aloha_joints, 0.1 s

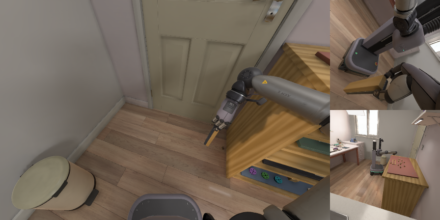R joints 138 59 43 97 148 95 57, 396 -213 680, 10 15 -98, -83 56 0, 16, tips 13 18 105, 14 57 106, 6 37 53, -8 36 47. Torso joints 400. Base. Head 0 48. Camera 129 -2 1071, 67 0 -74, 0 -100 0
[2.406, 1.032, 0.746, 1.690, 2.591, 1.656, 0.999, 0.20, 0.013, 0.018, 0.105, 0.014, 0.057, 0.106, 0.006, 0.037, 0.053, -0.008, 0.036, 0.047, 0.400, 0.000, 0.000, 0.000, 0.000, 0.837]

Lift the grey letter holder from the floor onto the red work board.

[2.408, 1.029, 0.748, 1.688, 2.593, 1.659, 1.001, 0.02, 0.014, 0.035, 0.101, 0.015, 0.042, 0.101, 0.006, 0.037, 0.053, -0.008, 0.036, 0.047, 0.424, 0.000, 0.000, 0.000, 0.000, 0.837]
